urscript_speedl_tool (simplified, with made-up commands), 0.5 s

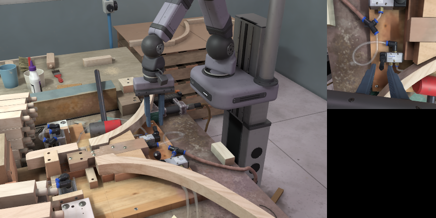R -33 628 1051, 1 100 1, -97 1 -23, 32. Camera 1530, 0 48 88, 100 0 0

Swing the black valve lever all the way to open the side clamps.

speedl(in_tool([0.001, 0.002, 0.045, 0.00, 0.00, 0.00]), a=5)
rq_move(191)
